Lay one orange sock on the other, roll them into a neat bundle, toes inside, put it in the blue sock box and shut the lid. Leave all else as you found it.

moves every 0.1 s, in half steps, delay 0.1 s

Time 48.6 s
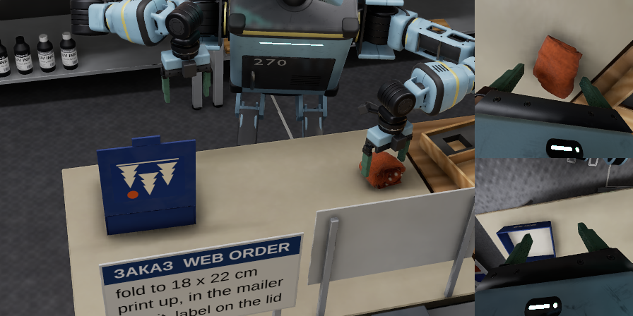C540 R473770634500600500596500530090e411737673 L601811613500600500585500552110e667753652

L500536500500500500460
L500516500500500500460
L499508502500500500460
L500500500500500500460
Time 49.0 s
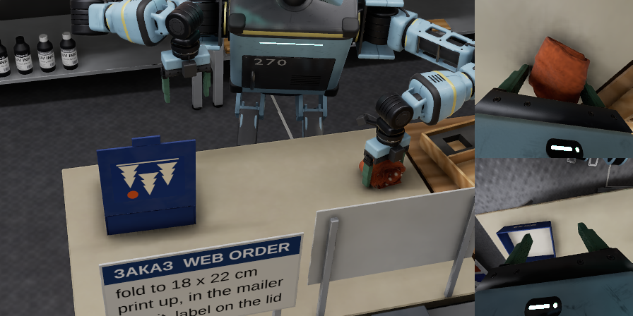C540 R473770634500600500596500530090e411737673 L601818613500600500585500553086e667756652

L500500500500500500490
L500498500500500500490
L500500500500500500490
L500500500500500500490
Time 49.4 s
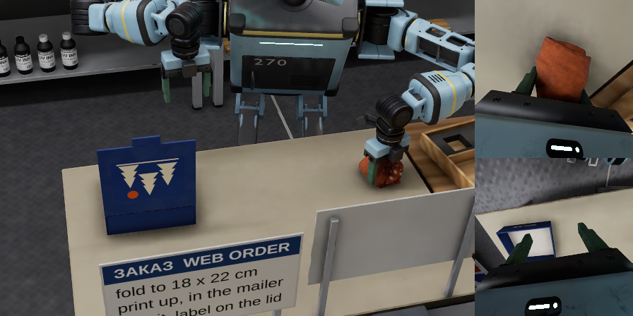C540 R473770634500600500596500530090e411737673 L601818613500600500585500553052e667756652

L500500500500500500490
L500500500500500500490
L500500500500500500490
L500500500500500500490
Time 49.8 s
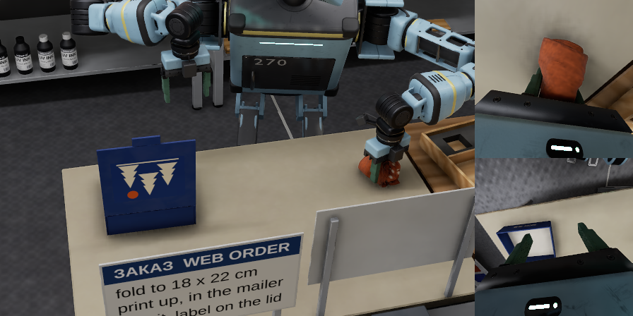C540 R473770634500600500596500530090e411737673 L601818613500600500585500553040e667756652

L500500500500500500490
L500500500500500500490
L500502500500500500490
L500502500500500500490
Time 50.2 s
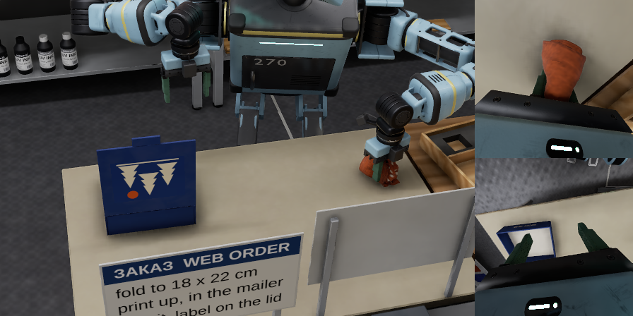C540 R473770634500600500596500530090e411737673 L601818613500600500585500553023e667756652

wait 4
L500502500500500500490
L500504500
hold
hold
L501504498
L501502498
L500496500
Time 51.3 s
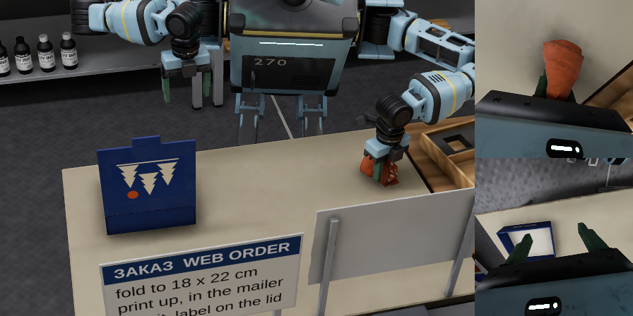C540 R473770634500600500596500530090e411737673 L601818613500600500585500553018e667756652

L498482499
L494464499
L484446496
L471434494
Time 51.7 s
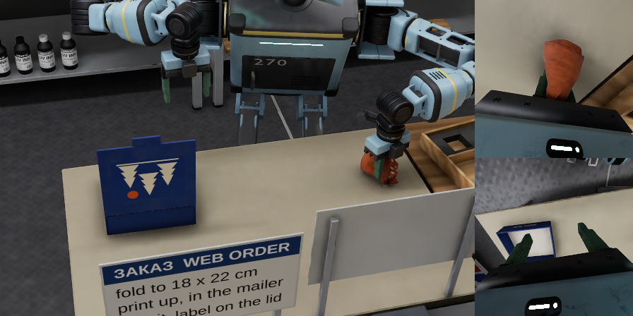C540 R473770634500600500596500530090e411737673 L600814613500600500585500553018e667755651

L457430492
Re500500500 L444432487e454460463
L427442485500502500500
L414454483
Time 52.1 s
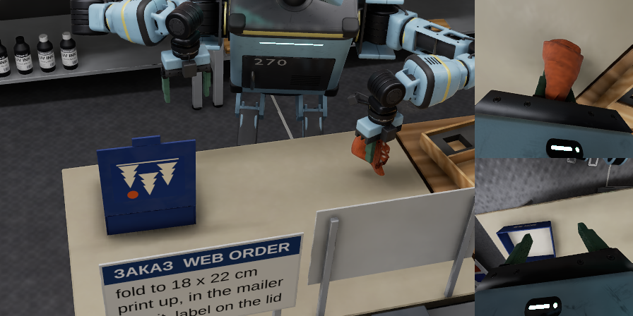C540 R473770634500600500596500530090e411737673 L591799611500600500585500553018e660748645

L403468480
L395476478
L394482480500502500500e400478458
L396482479
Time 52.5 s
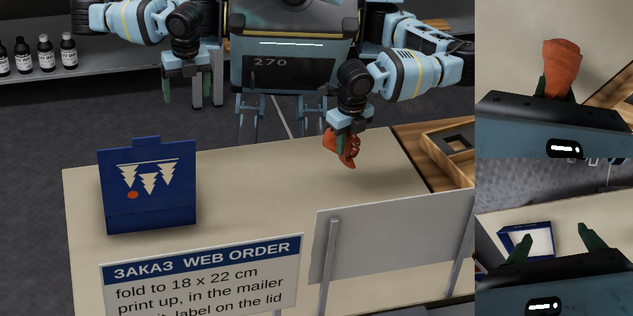C540 R473770634500600500596500530090e411737673 L570791607500600500585500553018e642743634

L411484482
L427488485
L451492491
L475496496
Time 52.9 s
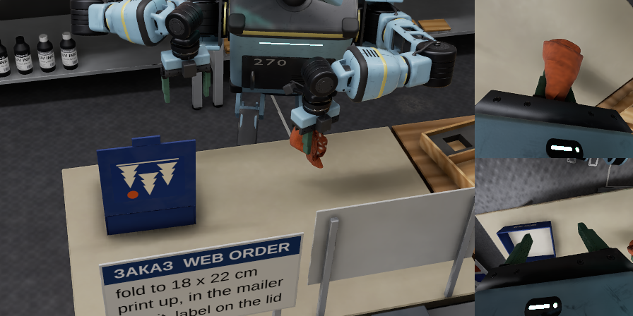C540 R473770634500600500596500530090e411737673 L548787603500600501585499552018e620740628

L490498497
hold
L500500500500502500500
hold
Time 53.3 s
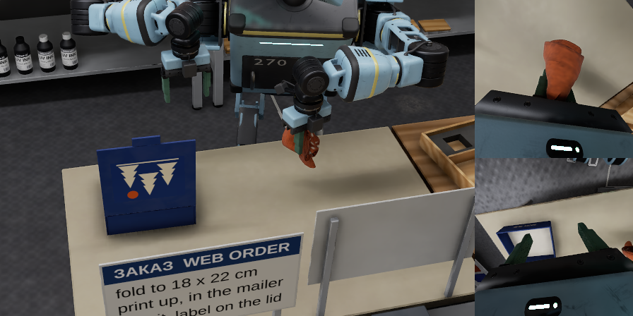C540 R473770634500600500595500530090e411737673 L546787603500600500585500552018e619740628

hold
hold
B501497497
B504491490
B507485483
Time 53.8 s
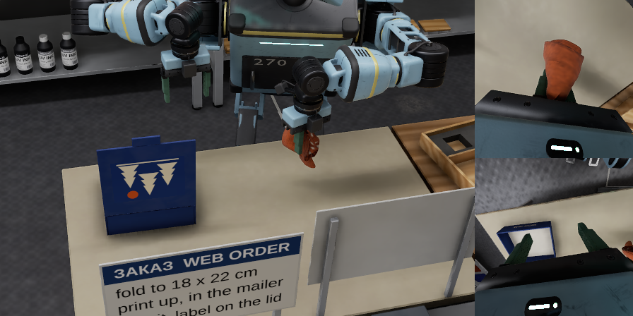C540 R473770634500600500596500529090e410737674 L546787603500600500586500551018e618740628

B510480477
B512475471
B514471467
B515468463
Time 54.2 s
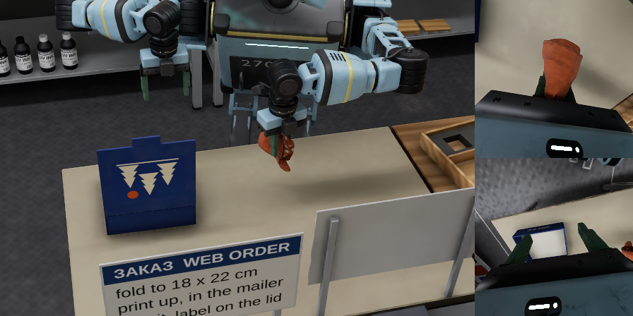C540 R457770636500600500597500523090e398737679 L528787599500600500589500545018e602740619

B516466460
B517465459
B517465460
B516466461
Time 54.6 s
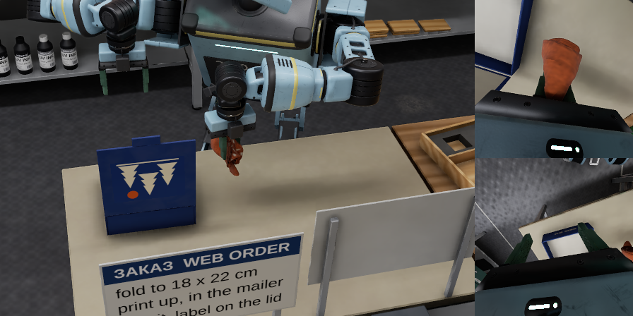C540 R427770641500600500600500509090e372737695 L493787596500600500594500533018e565740605

B515468463
B513471467
B511476471
B510481477
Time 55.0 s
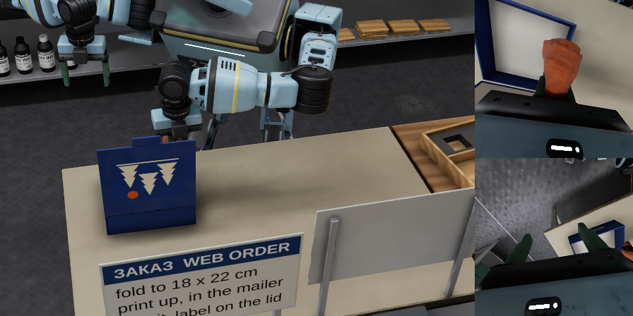C540 R404771649500600500600500498090e356737708 L464787597500600500597500522018e538740598

L503500499499502502504 B507486483
L503500499 B504491490
hold
L504498502500500500500
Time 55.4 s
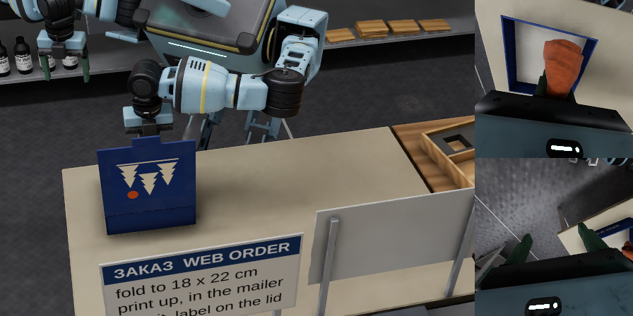C540 R395771653500600500600500494090e351737712 L452787598500600500598500517018e530740596

hold
hold
hold
hold
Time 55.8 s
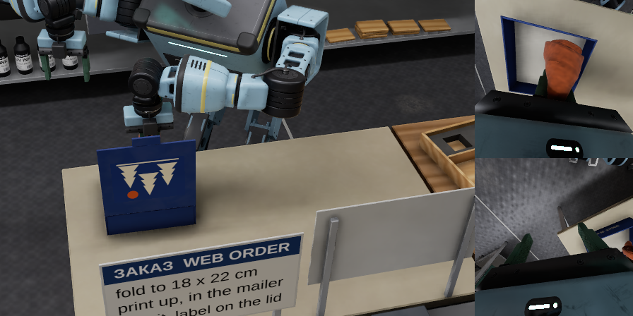C540 R395770653500600500600500494090e351737712 L453787598500600500598500518018e530740596

hold
hold
hold
L493512492
L488526483500500500500
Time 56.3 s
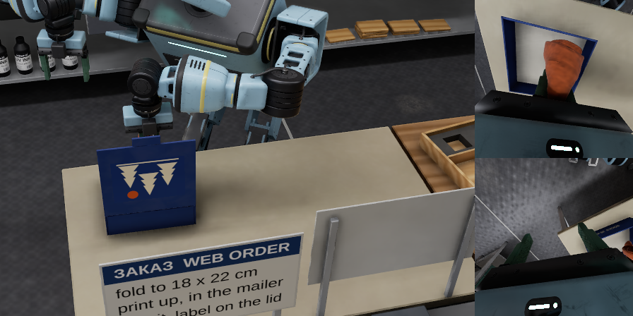C540 R395770653500600500600500494090e351737712 L452788597500600500598500518018e529740596

L485550477500498500500
L484568474
L487578482
L493578492
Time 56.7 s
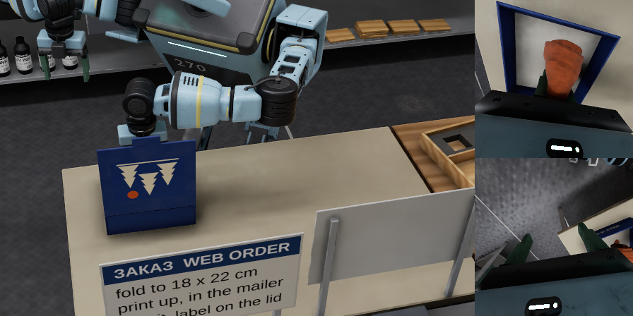C540 R395770653500600500600500494090e351737712 L449801593500600500598500519018e526748596

L497570496
L499560497
L500546500
L500532500
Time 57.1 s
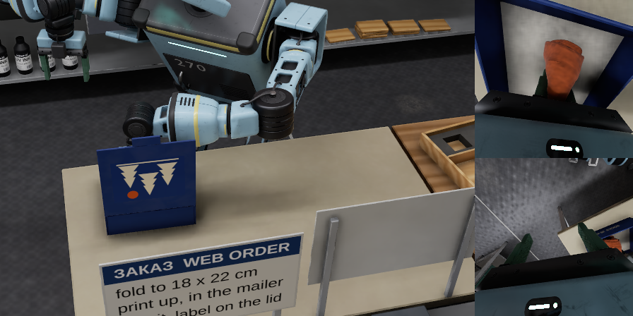C540 R395770653500600500600500494090e351737712 L449814592500600500598500519018e526754595

L500516500500500500500
L500508500500498500540
L500506500500500500540
L500506500500500500540
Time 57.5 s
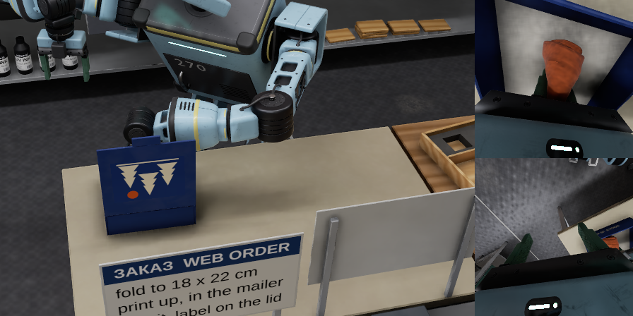C540 R395770653500600500600500494090e351737712 L448817592500600500598500520028e526756595

L500502500500500500540
L500500500500500500540
hold
hold
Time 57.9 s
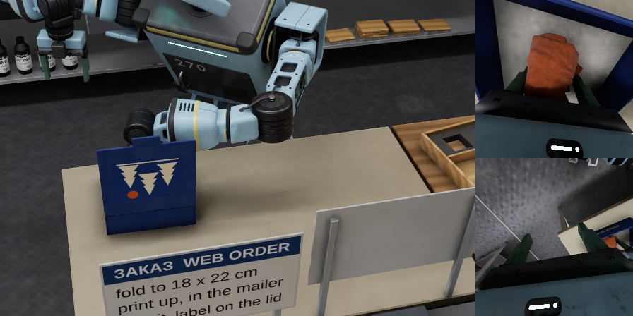C540 R395770653500600500600500494090e351737712 L448817592500600500598500519086e526756595

hold
L500498500
L500488500
L500474500
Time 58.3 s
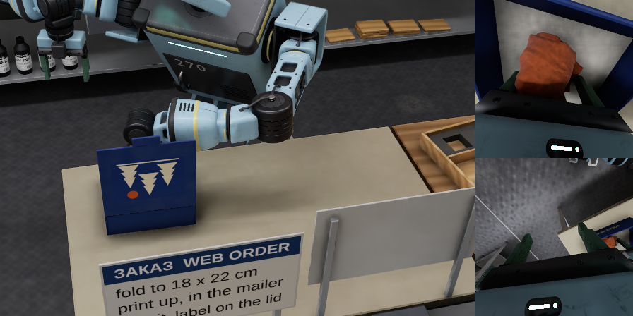C540 R395770653500600500600500494090e351737712 L448816592500600500598500519090e526756595

L501454498
L501434498500498500497e501458503
L501420498499490502500
L500412496496478503482
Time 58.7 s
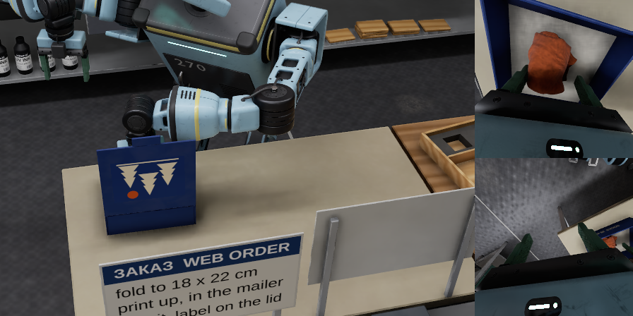C540 R395770653500600500600500494090e351736712 L448805592499600500598501521087e526751595

L502408492494458504500
L502406487490442506478
L503406486487432507500
L503404486487426507487
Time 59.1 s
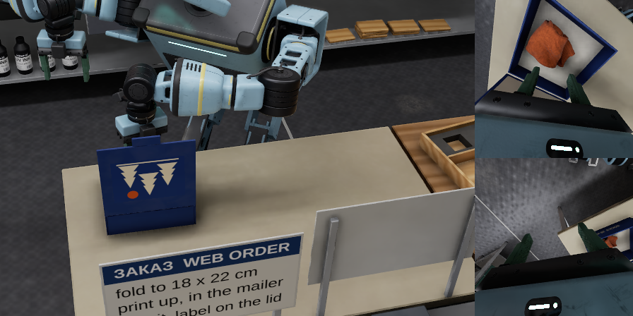C540 R395770653500600500600500494090e351736712 L449784590497600493584507554051e527739597

L501404485487424509500
L502406483487424509500
L504406484487424507500e484436532
L504406484486426506500
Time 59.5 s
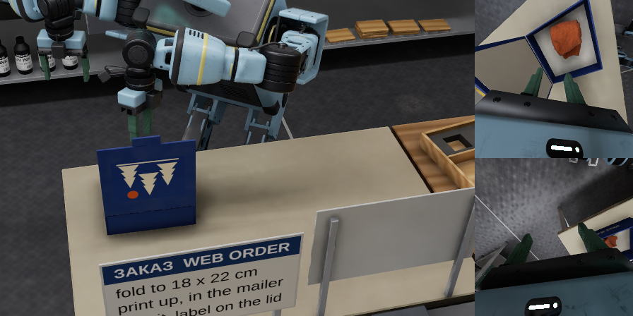C540 R395770653500600500600500494090e351736712 L450763586498598481540518590042e527727601

L504412479486430506500
L504422471487438507500
L509440451492454507500
L513458435494470504500
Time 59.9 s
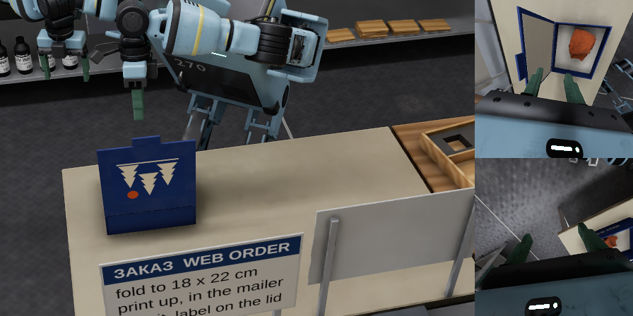C540 R395770653500600500600500494090e351737712 L451743579504596472488528595042e521714610

L516476425497486501500
L515488427
L511494443
L505496464
